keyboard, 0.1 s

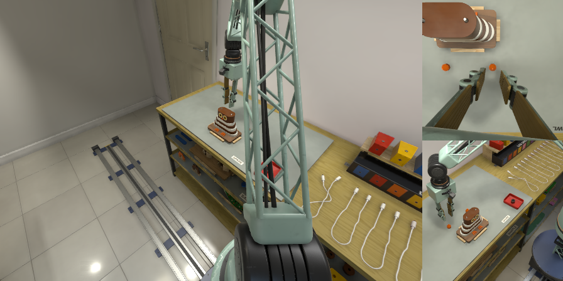R 108 591 973, 0 100 -1, -58 1 82, 37. Camera 727, 0 68 73, 100 0 0

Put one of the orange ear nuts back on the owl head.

> f16 q3
